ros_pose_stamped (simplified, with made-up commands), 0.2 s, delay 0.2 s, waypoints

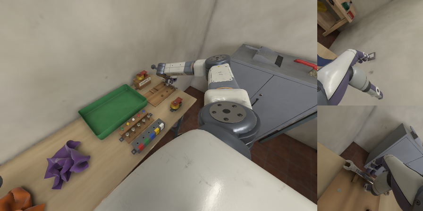R 511 -631 30, 0 -8 -100, 2 -100 8, 30, tips 15 24 125, 24 69 125, 6 69 125, -10 41 65, -21 40 59. L 468 480 592, 98 19 9, 16 -94 29, 96, tips 15 12 123, 21 -106 124, 4 -106 125, -13 -107 122, -28 -104 102. Base. Head -47 51. Camera 102 -56 594, 43 -47 -77, -73 -68 0
right_pose: {position: {x: 0.5106, y: -0.6310, z: 0.0297}, orientation: {x: 0.999, y: 0.009, z: 0.002, w: 0.038}}
right_gripper: {position: 0.0302}
right_thumb: {thumb_x: 0.0151, thumb_y: 0.0240, thumb_z: 0.1247}
right_index: {index_x: 0.0238, index_y: 0.0692, index_z: 0.1253}
right_middle: {middle_x: 0.0064, middle_y: 0.0691, middle_z: 0.1252}
right_ring: {ring_x: -0.0098, ring_y: 0.0407, ring_z: 0.0654}
right_little: {little_x: -0.0211, little_y: 0.0398, little_z: 0.0589}
left_pose: {position: {x: 0.4678, y: 0.4803, z: 0.5917}, orientation: {x: 0.654, y: 0.164, z: 0.738, w: 0.038}}
left_gripper: {position: 0.0960}
left_thumb: {thumb_x: 0.0150, thumb_y: 0.0120, thumb_z: 0.1231}
left_index: {index_x: 0.0211, index_y: -0.1057, index_z: 0.1242}
left_middle: {middle_x: 0.0040, middle_y: -0.1063, middle_z: 0.1253}
left_ring: {ring_x: -0.0125, ring_y: -0.1069, ring_z: 0.1216}
left_little: {little_x: -0.0281, little_y: -0.1044, little_z: 0.1022}
base: {forward: 0.0000, left: 0.0000, turn_left: 0.000}
head: {pan: -0.824, tilt: 0.884}

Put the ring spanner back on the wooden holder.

right_pose: {position: {x: 0.5019, y: -0.6273, z: 0.0760}, orientation: {x: 0.999, y: 0.009, z: 0.002, w: 0.038}}
right_gripper: {position: 0.0329}
right_thumb: {thumb_x: 0.0152, thumb_y: 0.0216, thumb_z: 0.1247}
right_index: {index_x: 0.0238, index_y: 0.0717, index_z: 0.1253}
right_middle: {middle_x: 0.0064, middle_y: 0.0722, middle_z: 0.1252}
right_ring: {ring_x: -0.0098, ring_y: 0.0407, ring_z: 0.0657}
right_little: {little_x: -0.0210, little_y: 0.0393, little_z: 0.0594}
base: {forward: 0.0001, left: 0.0003, turn_left: 0.000}
head: {pan: -0.814, tilt: 0.884}
